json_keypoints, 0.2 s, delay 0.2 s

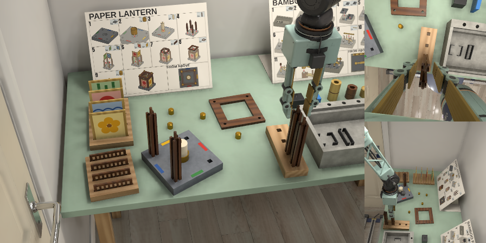R 311 -362 203, 0 0 -100, -100 1 0, 44. Base. Camera 774 563 1019, -11 -74 -66, -99 16 -1
{"arm": {"points": [311.4, -362.6, 323.2, 343.5, -362.4, 203.2, 279.1, -361.8, 203.2]}, "base": [0.0, 0.0, 0.000]}

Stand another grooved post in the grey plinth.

{"arm": {"points": [310.7, -361.3, 306.5, 343.3, -361.8, 186.6, 278.8, -361.2, 186.4]}, "base": [-0.1, 0.0, 0.000]}
